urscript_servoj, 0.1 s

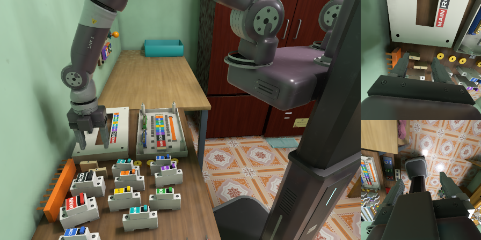R joints -8 10 7 115 0 48 7, 388 -144 371, 0 0 -100, 0 -100 0, 94. L joints 71 56 21 74 0 29 88, 210 619 95, 0 0 -100, -35 -94 0, 59. Torso joints 828. Base. Camera -372 630 502, 75 -40 -52, -46 -89 2
servoj([-0.1317, 0.1668, 0.1264, 2.0117, 0.0020, 0.8370, 0.1302]) # right
rq_move(0) # right
servoj([1.2367, 0.9816, 0.3679, 1.2936, 0.0055, 0.4997, 1.5414]) # left
rq_move(95) # left
set_torso([0.828])
set_base([0.000, 0.000, 0.0000])

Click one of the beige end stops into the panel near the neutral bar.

servoj([-0.1306, 0.1676, 0.1265, 2.0112, 0.0012, 0.8368, 0.1297]) # right
servoj([1.2709, 1.0366, 0.3516, 1.2275, 0.0020, 0.4729, 1.5102]) # left
set_base([0.000, 0.000, 0.0001])
